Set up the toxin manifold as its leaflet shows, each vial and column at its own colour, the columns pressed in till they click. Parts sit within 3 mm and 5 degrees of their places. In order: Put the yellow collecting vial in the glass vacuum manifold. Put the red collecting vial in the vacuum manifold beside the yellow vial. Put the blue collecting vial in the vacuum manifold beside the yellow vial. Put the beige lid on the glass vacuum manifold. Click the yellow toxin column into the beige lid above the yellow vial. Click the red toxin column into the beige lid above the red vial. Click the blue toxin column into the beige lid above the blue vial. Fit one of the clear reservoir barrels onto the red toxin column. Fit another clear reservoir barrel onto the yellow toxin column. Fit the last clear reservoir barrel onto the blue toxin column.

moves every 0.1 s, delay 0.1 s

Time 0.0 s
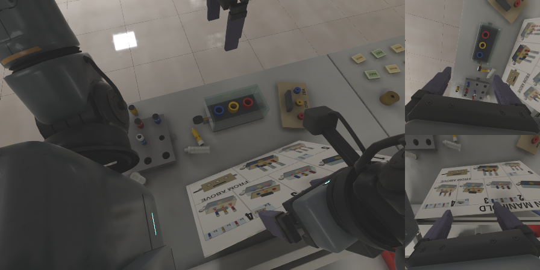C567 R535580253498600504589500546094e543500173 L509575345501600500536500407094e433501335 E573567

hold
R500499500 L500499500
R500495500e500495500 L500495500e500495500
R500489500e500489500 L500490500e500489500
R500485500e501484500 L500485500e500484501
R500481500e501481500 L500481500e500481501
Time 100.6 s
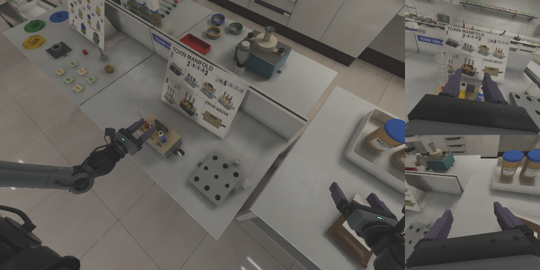C563 R606641278524558578596500470094e615571156 L444660344560519578579502439049e354590279 E529563

L551513486495506505500
L551514486495506505500
L550514485495505505500
L551514485494505505500
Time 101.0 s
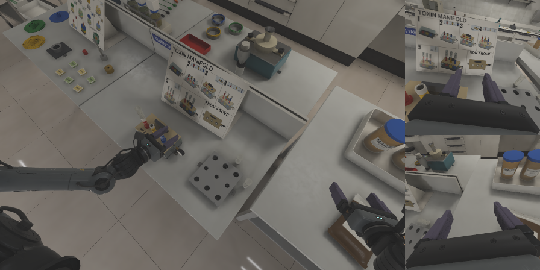C563 R606641278524558578596500470094e615571156 L467666338564529571574503433049e359604277 E529563

L550513486494506505500
L550513486495506504500
L550514485495505504500
L550514485495505505500
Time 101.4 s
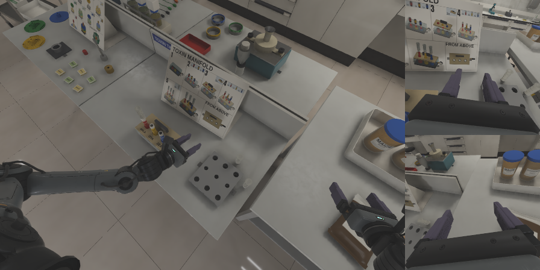C563 R606641278524558578596500470094e615571156 L490672332567539563568502427049e369620277 E529563

L550513486495505505500
L550514486495505505500
L550513485495506505500
L546512486495505505500
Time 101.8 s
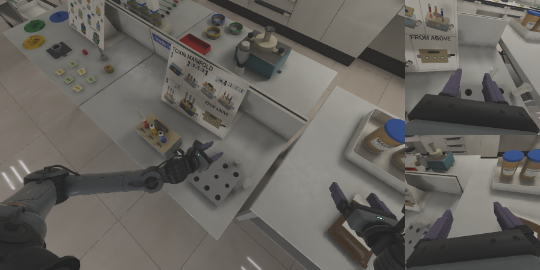C563 R606641278524558578595500470094e615571156 L512678325568548555562502422049e386633278 E529563

L541511488495504504500
L532509490496504503500
L523506493498503502500
L515504496498502502500
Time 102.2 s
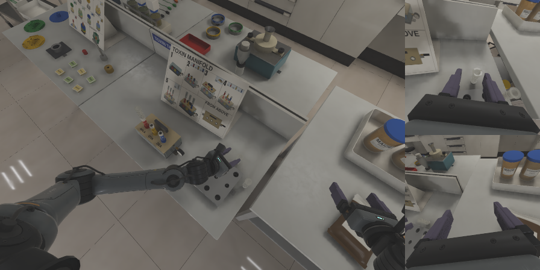C563 R606641278524558578596500470094e615571156 L529682321568555548557500418049e401639280 E529563

L510503496
L505501499
hold
hold
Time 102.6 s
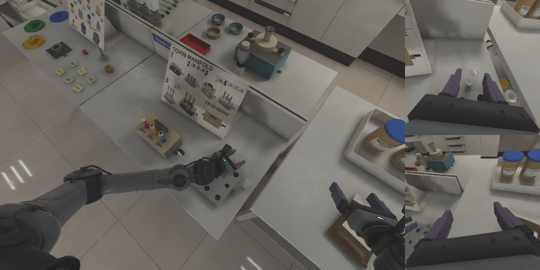C563 R606641278524558578596500470094e615571156 L533683319568557546556500417049e406641280 E529563

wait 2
L502507502500500500494
L505515504
L508521505
L508525506
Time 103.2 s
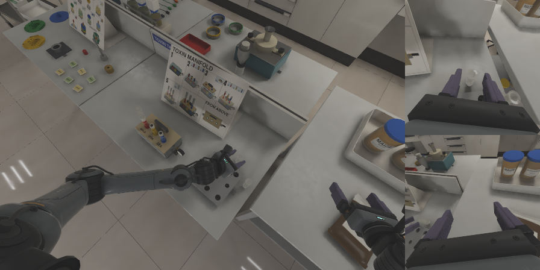C563 R606641278524558578596500470094e615571156 L534686320568557546556500417049e408641280 E529563

L508526506
L507523506
L506517504
L504511502
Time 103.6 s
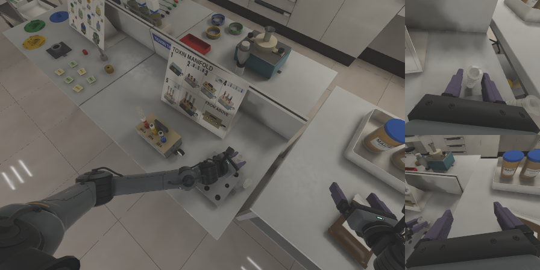C563 R606641278524558578596500470094e615571156 L537697323568557546556500417043e414643279 E529563

L502506501
hold
hold
L500500500500500500475
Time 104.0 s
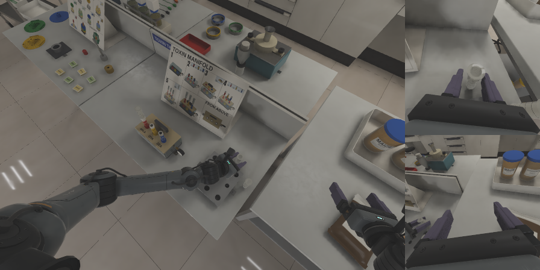C563 R606641278524558578596500470094e615571156 L538700324568557546556500417043e416643279 E529563

hold
hold
hold
hold
hold
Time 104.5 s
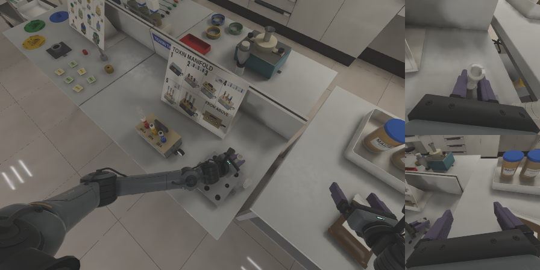C563 R606641278524558578596500470094e615571156 L538700324568557546556500417025e416643279 E529563

hold
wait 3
L498492501
L494484502500499500500
L483480506500498500500
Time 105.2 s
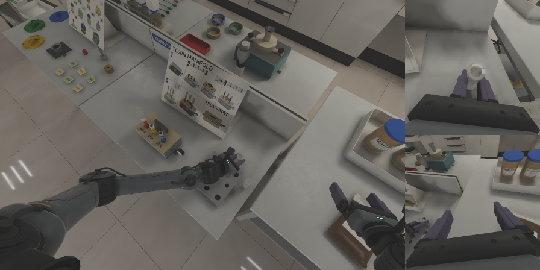C563 R606641278524558578596500470094e615571156 L538698324568557546556500417024e416643280 E529563

L472479508500497500500
L462476512500496500500
L457474514500495500500
L454476515500495500500
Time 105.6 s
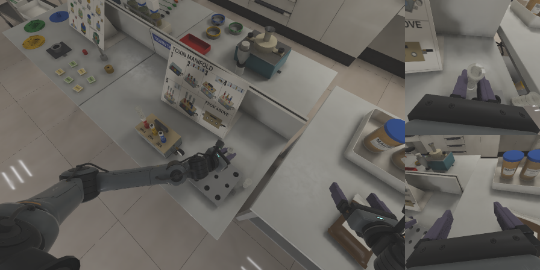C563 R606641278524558578596500470094e615571156 L524688328566557550560500420024e404639282 E529563

L454478515500494500500e461481500
L454479515500494500500e462478499
L453479515500494500500e462474501
L453479515500495500500
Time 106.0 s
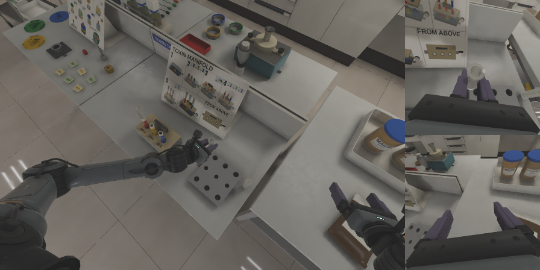C563 R606642278524558578596500470094e615571156 L504678334561557555567500426024e386631282 E529563

L453479515500495500500
L453478515500494500500
L453479515500494500500
L453479515500494500500
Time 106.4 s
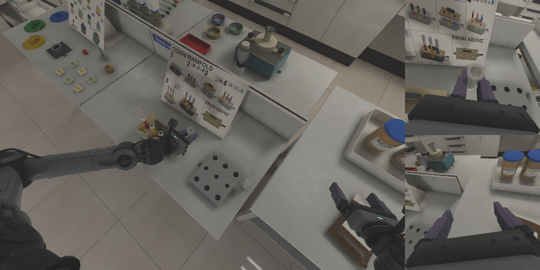C563 R606641278524558578596500471094e615571156 L483668341556557560573500432024e370615283 E529563

L453478515500495500500
L453478515500495500500
L454480515501494500500
L457486514501494500500
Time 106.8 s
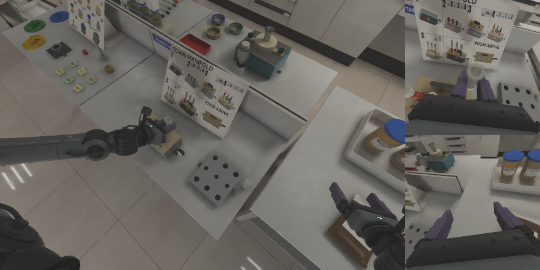C563 R606641278524558578596500471094e615571156 L462659347551557565579500438024e358591285 E529563

L461493512500495500500
L468500510500497500500
L477504508500498500500
L485505505500498500500
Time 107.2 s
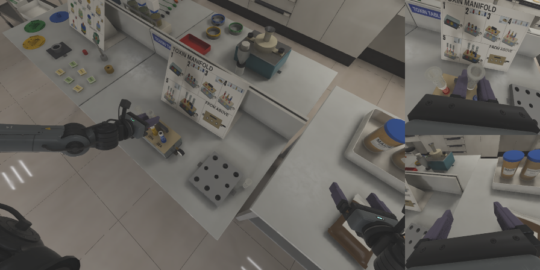C563 R606642278524558578596500470094e615571156 L446657352547557568582500443024e355570287 E529563

L491504503500498500500
L495502501
hold
hold
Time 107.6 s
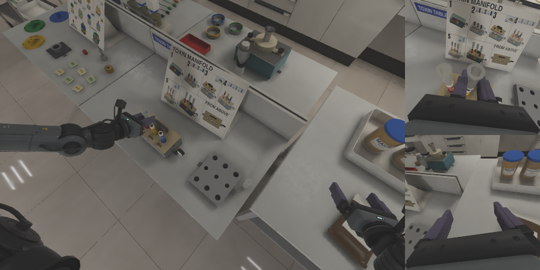C563 R606641278524558578596500470094e615571156 L442658353546557569583500445024e355568287 E529563

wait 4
L499506500
L499511500
L499511499
L500509499
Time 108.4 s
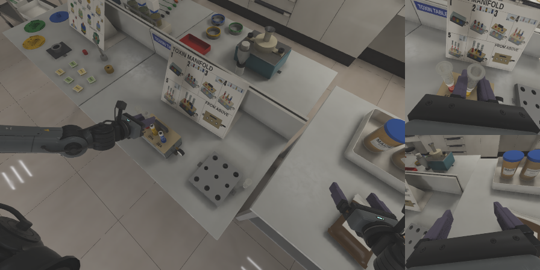C563 R606642278524558578596500470094e615571156 L442660353546557569583500445024e355570287 E529563

L500509500
L500509500
L499506500
hold
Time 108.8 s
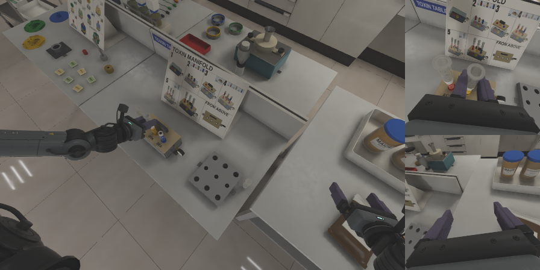C563 R606641278524558578596500470094e615571156 L442664353546557569583500445024e355575286 E529563

hold
L500501500500500500515
hold
hold
hold
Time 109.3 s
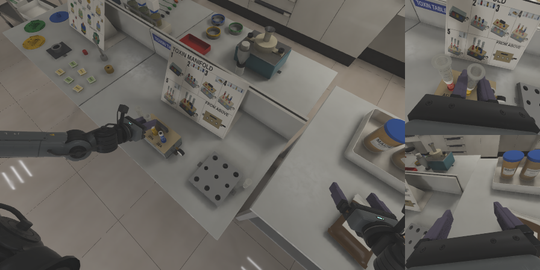C563 R606642278524558578596500470094e615571156 L442665353546557569583500445028e355575286 E529563

L500499500
hold
hold
hold
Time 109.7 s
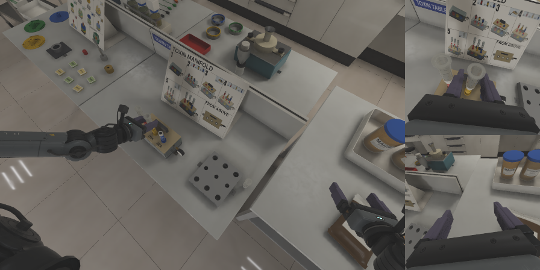C563 R606641278524558578596500470094e615571156 L442665353546557569583500445039e355575286 E529563

L495497493
L490493486
L488491479
L490492474500501500510
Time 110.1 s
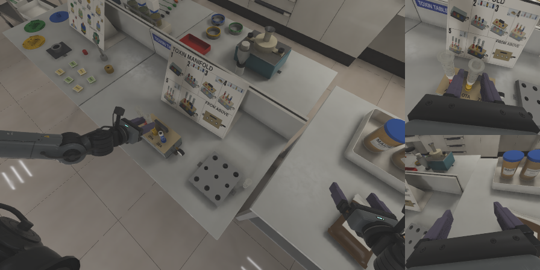C563 R606641278524558578596500470094e615571156 L439663349546557569583500445039e355570287 E529563

L501497473501503500500
L514502473501504500500
L526506468500506500500
L533509464499508500500
